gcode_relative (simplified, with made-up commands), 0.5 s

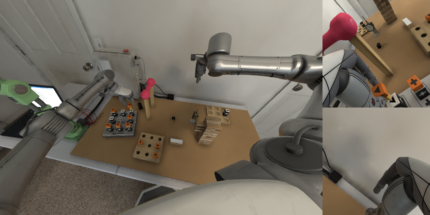R 588 -393 348, 2 0 -100, 92 -40 1, 18, tips 15 26 134, 17 75 135, 7 47 80, -11 43 71. L 705 26 141, 1 -3 -100, 28 96 -2, 9, tips 16 -33 134, 17 -69 135, 7 -49 68, -11 -46 60. Base. Head -18 48. Camera 131 -26 700, 63 -21 -75, -31 -95 0

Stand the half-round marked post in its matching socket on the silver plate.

T1 G91 G1 X-42.9 Y-118.0 Z-59.7 A-0.2 B0.4 C-1.8 S18.5
T2 G91 G1 X-0.4 Y-0.1 Z-0.2 A0.0 B0.0 C0.0 S0.0
